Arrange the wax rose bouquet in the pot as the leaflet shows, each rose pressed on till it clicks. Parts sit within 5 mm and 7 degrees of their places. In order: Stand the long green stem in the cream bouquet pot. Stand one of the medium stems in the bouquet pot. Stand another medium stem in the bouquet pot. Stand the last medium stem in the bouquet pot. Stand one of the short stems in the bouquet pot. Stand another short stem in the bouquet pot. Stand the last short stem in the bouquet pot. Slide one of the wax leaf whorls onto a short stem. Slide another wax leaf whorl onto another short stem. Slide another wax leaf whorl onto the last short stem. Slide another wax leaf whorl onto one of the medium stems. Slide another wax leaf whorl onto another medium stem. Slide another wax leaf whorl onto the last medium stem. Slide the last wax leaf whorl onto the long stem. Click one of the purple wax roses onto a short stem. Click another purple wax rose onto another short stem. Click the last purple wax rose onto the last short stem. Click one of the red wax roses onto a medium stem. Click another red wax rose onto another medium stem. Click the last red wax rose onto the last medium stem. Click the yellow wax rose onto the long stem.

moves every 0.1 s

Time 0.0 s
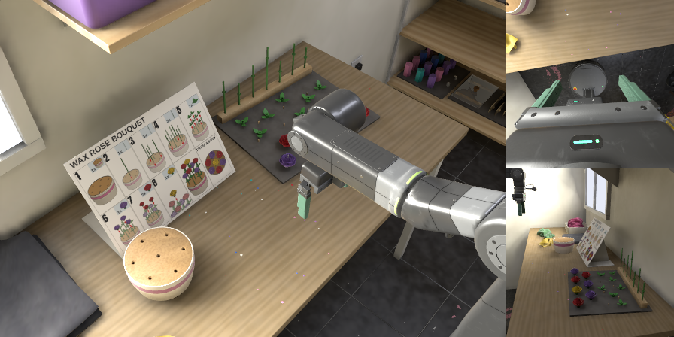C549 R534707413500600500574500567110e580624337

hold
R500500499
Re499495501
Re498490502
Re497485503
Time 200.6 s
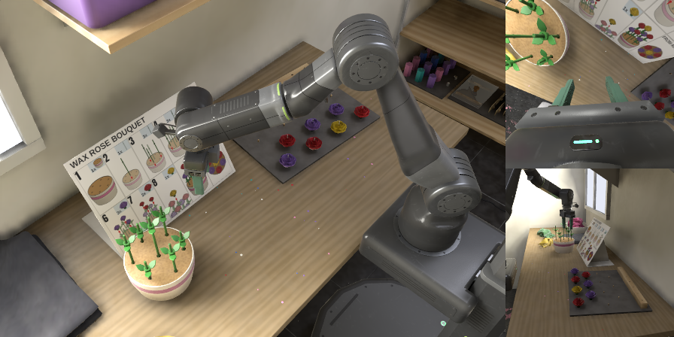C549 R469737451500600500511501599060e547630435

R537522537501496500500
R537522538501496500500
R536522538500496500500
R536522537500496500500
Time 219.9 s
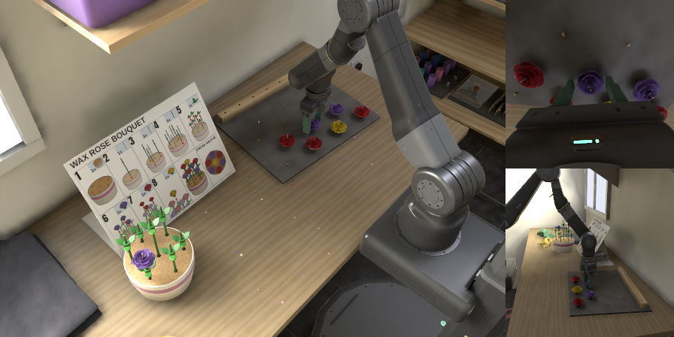C549 R545784546500600500559500581050e560647499

hold
hold
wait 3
R501490499
R499480498
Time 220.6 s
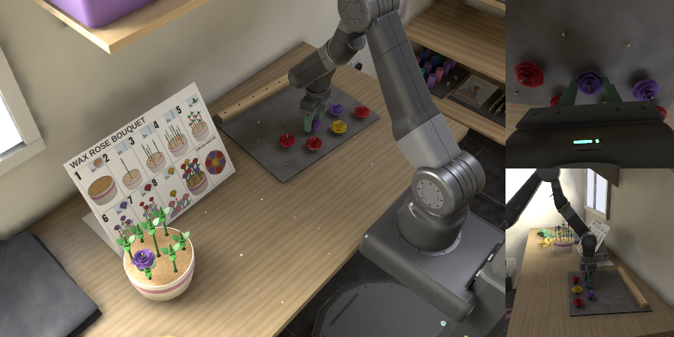C549 R545784546500600500559500581047e560646498

R492474491
R483475483
R473477474
R467478467500499500500
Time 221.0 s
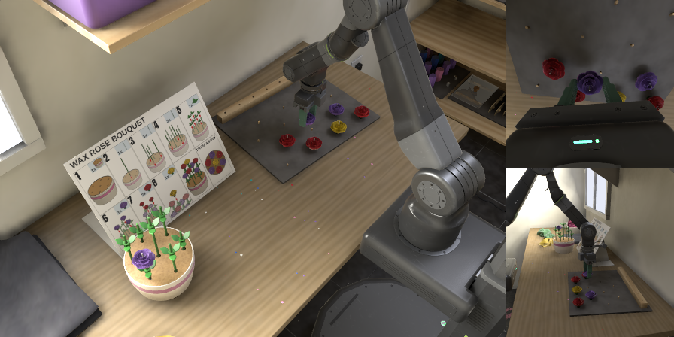C549 R538772540500600500559500581047e560639489

R463480464
R462482463
R462484463499499500500
R462486463499498500500
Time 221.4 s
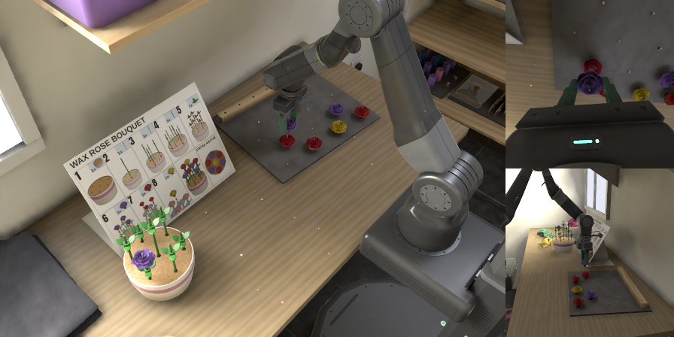C549 R522764524500600500558500581047e556634476

R462487463
R462487463500499501500
R462486463500498501500
R462486463
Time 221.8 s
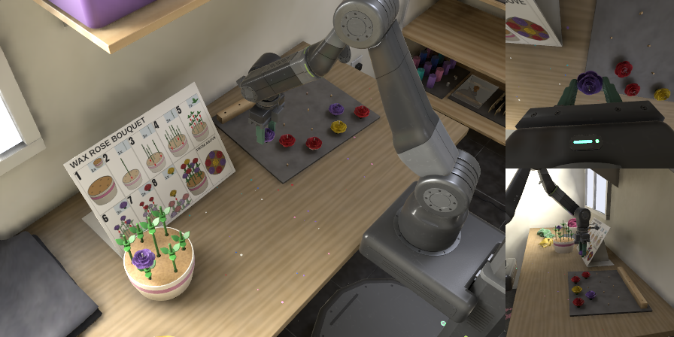C549 R507760510500600501556500583047e551632465

R461486464
R462487463499499500500
R462487463499498500500
R462487464
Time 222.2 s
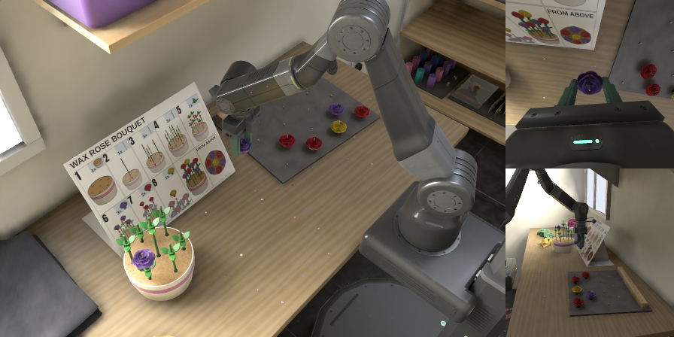C549 R488754492500600500554500584047e546633455

R462486464500499501500
R462486463500498501500
R463486463
R463487464500499500500
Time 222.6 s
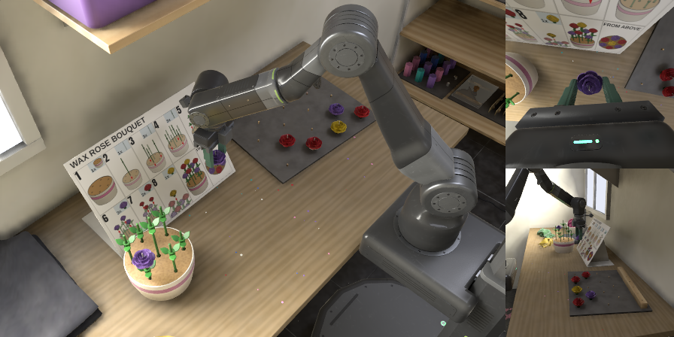C549 R473749478500600500553500585047e541635447

R462487464500499500500
R462487464499498500500
R463486464
R463486464500499501500
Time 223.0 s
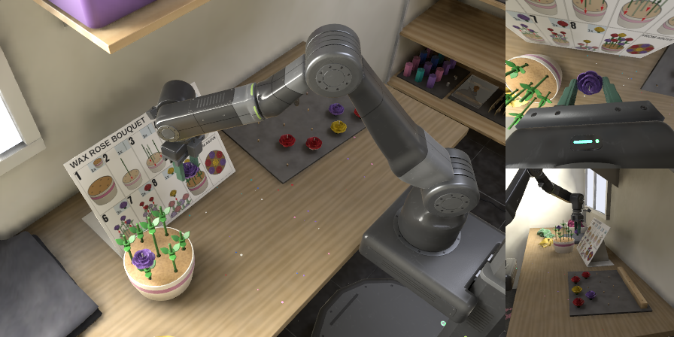C549 R454742461501600500551500586047e534641439

R463486463500499501500
R463487463500498501500
R465489466
R468491467
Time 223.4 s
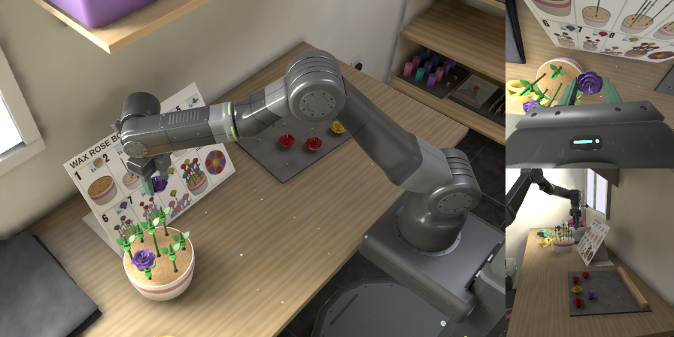C549 R438737445500600501549499587047e525649432

R473496465499499500500
R479500463
R485503468
R490503476500499501500
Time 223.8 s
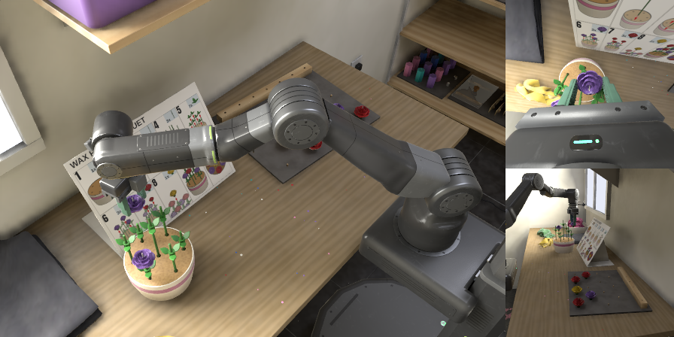C549 R428737430500600500548500588047e518659424

R495502488
hold
hold
hold
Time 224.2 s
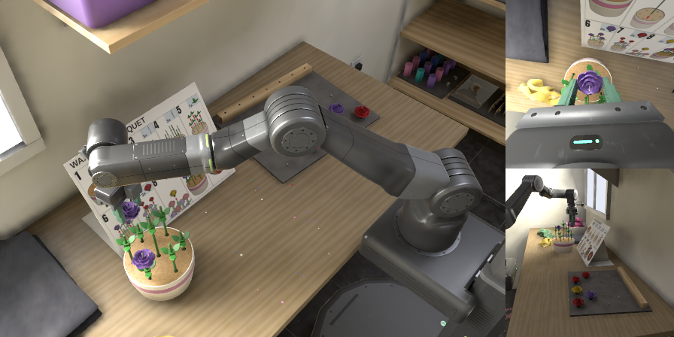C549 R426738427500600500548500588047e517661423

hold
hold
R502499501
R503499501
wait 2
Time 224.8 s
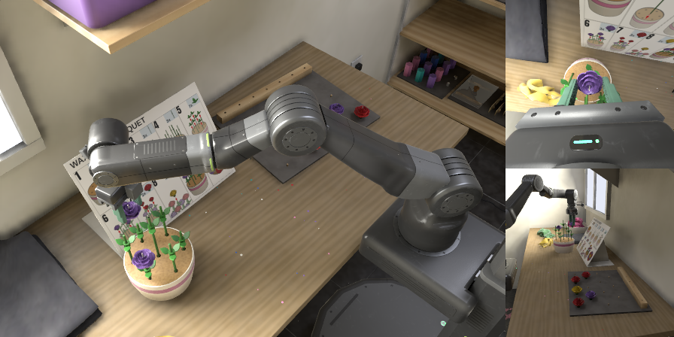C549 R426738427500600500548500588047e518660423

hold
R505503499
R509507498
R508508498
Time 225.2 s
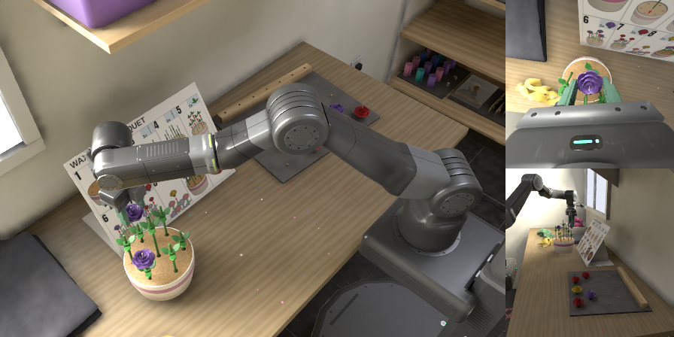C549 R428740427500600500548500588047e519659423

R505508498
R502508499
R502507500
R501506500
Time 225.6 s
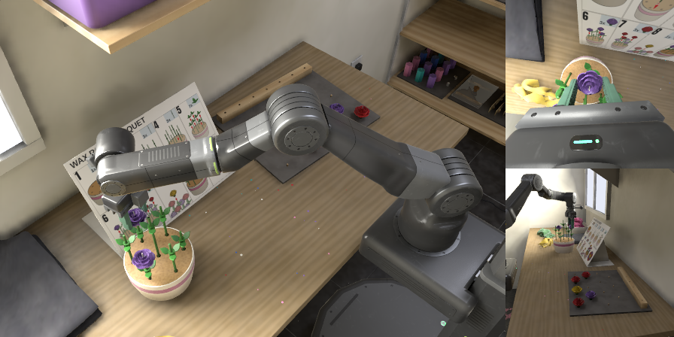C549 R429744427500600500548500588047e518659423

R501505500
hold
hold
hold
R502503500
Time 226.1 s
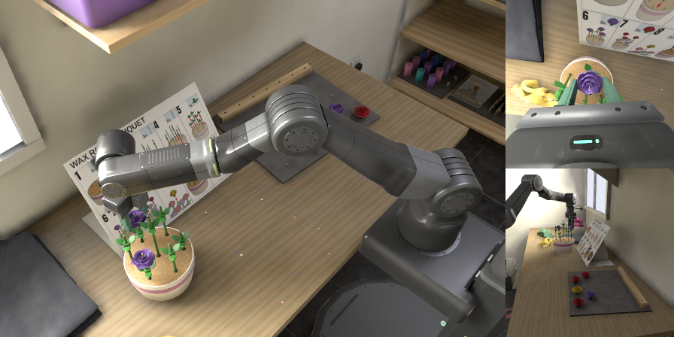C549 R429745427500600500548500588047e518660423

R502508500
R502510500
R502511500
R502512501
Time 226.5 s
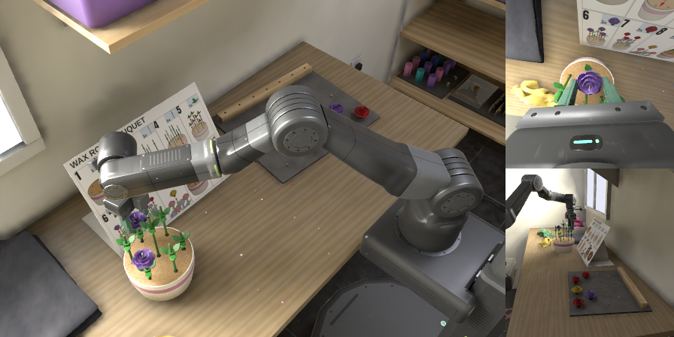C549 R429747426499600500548501588047e518660422

hold
hold
R502501501
R502493501
R502492501
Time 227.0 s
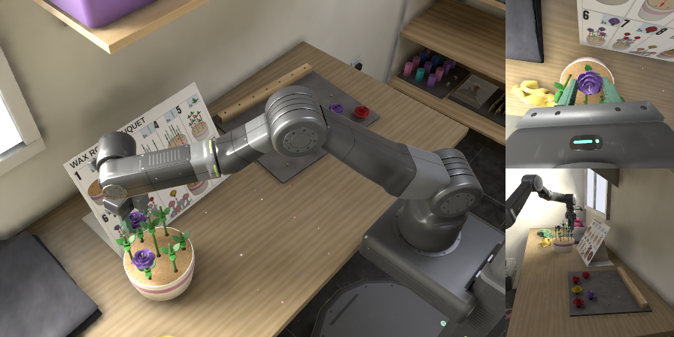C549 R428746426499600500548500588047e518660422

hold
hold
hold
R502501500501500499509
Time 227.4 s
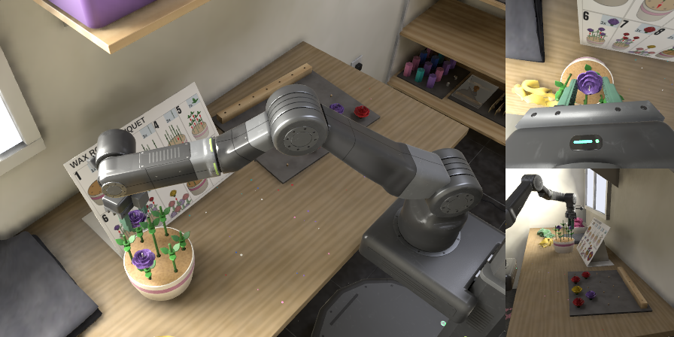C549 R429745427499600500548501588047e518660423

R502504500501500499510
R502504500500500499509
hold
hold
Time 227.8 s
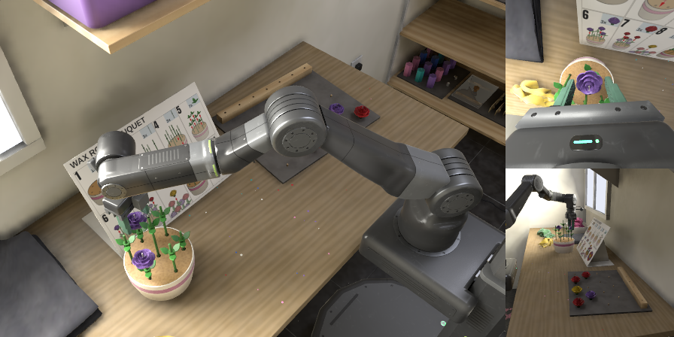C549 R429746427500600499548500588057e518660423

hold
hold
hold
hold
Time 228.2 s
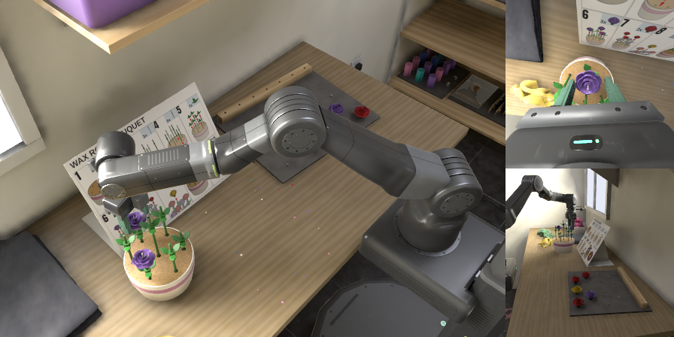C549 R429746427500600500548500588056e517661423

R502490500
R502480500500500501504
R502474501
R505475503
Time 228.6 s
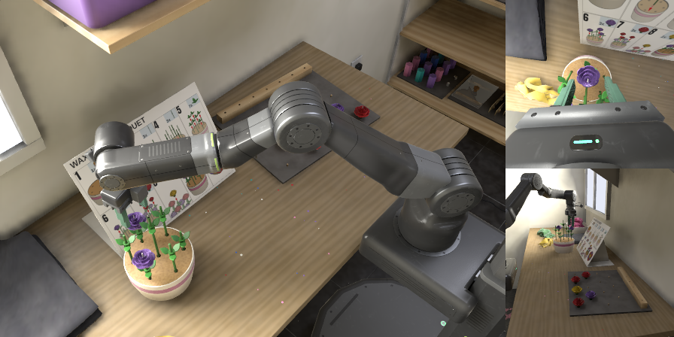C549 R429740427500600500548500588056e519658423

R512482511
R520489519500501500500
R529494528
R536496534500502500500
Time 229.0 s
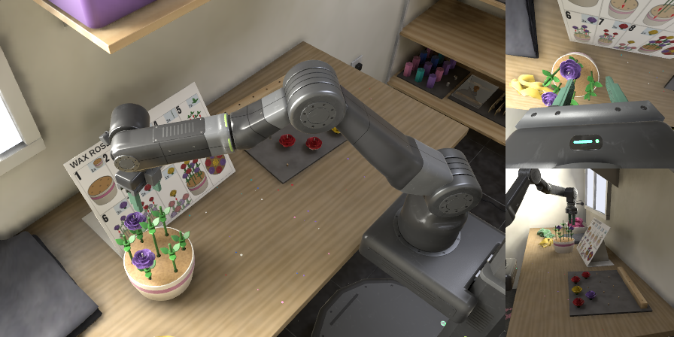C549 R438735436500600500549501587060e526649427

R539499538
R539502538
R539506538501501499500
R539509538501502499500
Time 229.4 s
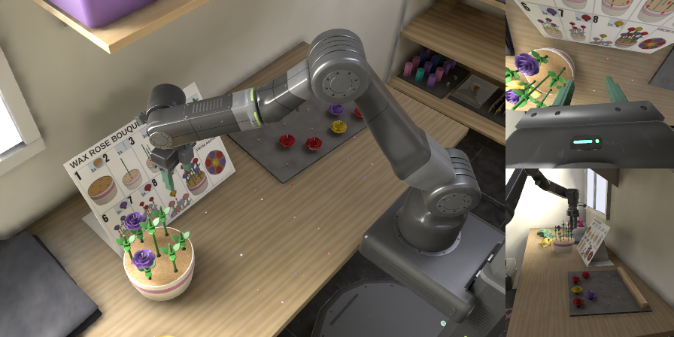C549 R455737453500600500551500586060e536639435

R539510537500502500500
R539511537500502500500
R539511537500502500500
R538511537500502500500
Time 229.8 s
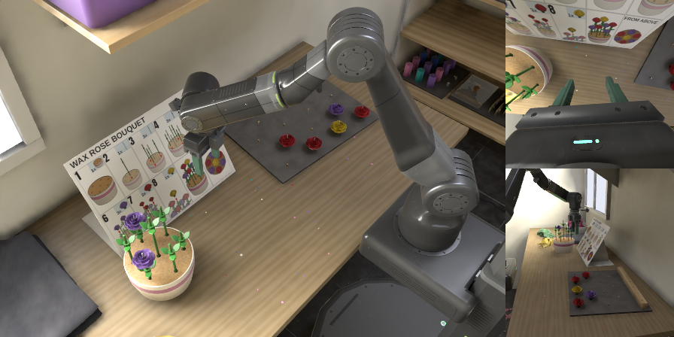C549 R471742469500600499553501585060e543633442

R538511537501502500500
R538512538501502500500
R539511538500502500500
R539511537500502500500
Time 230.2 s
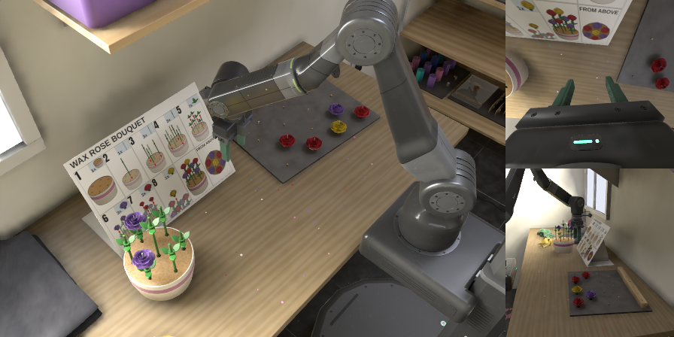C549 R487747485499600500556501583060e549630450

R539511537500502499500
R538511537501502499500
R538511537501502500500
R538511537500502500500
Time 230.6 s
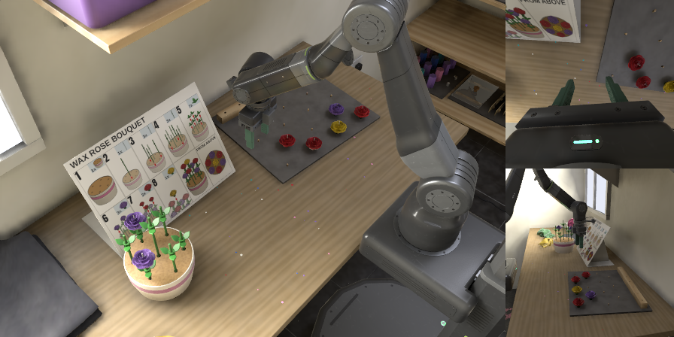C549 R501752499500600500558500582060e554629458

R539511537500502500500
R539512537501502500500
R538511537501502500500
R538511537500502499500
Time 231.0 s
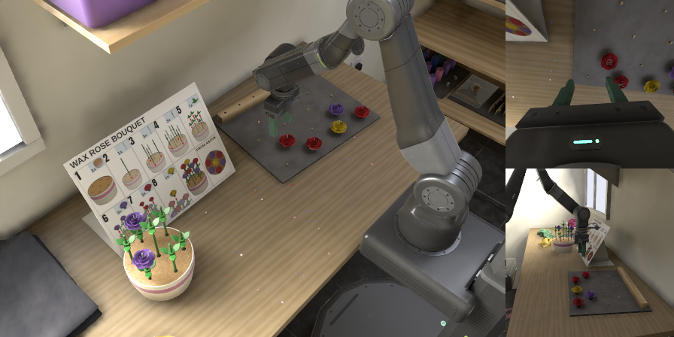C549 R519757518500600500560501580060e558629468

R538512537500502500500
R538512537501502500500
R538511537501502500500
R538511537501502499500
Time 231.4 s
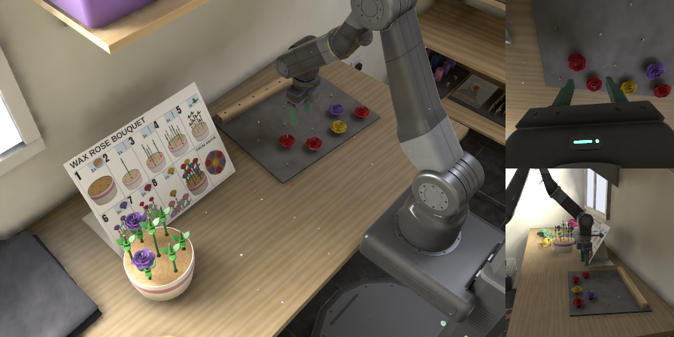C549 R533762532499600500562501578060e562632480

R538512537500502499500
R537512536500502500500
R538512536501502500500
R538511536501502500500
